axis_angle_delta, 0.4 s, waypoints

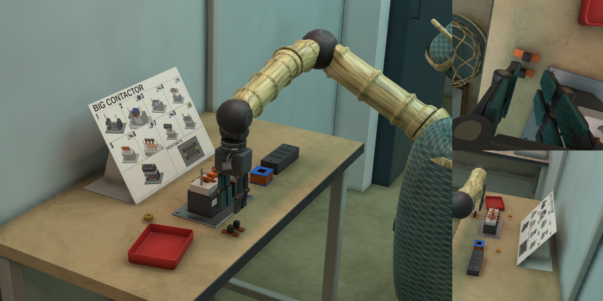R 580 193 83, 0 0 -100, 100 -8 0, 30. Camera -102 1670 937, 39 -83 -40, -90 -44 1

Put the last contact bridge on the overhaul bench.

position: 6.6 -7.3 7.1; rotation: -0.25 0.92 -0.29 0.1
